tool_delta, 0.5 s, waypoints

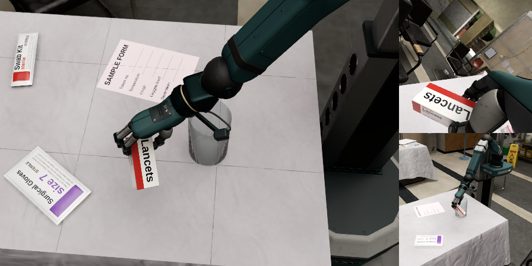R -112 783 431, -31 95 -2, -90 -30 -32, 42, tips 15 18 124, 20 75 125, 4 76 125. Camera 986, 1 86 51, 100 -1 0

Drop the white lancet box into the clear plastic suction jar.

R470437424485452449485t503538487i500473492m501486496
